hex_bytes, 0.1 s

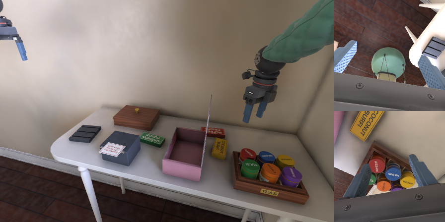R 324 311 542, 0 100 0, 87 0 50, 68. L -684 154 764, 0 100 0, 100 0 1, 110. Base. Camera 505, 1 47 88, 100 -1 0

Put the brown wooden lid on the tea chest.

91E818794800800800627800800800800800800000800800800
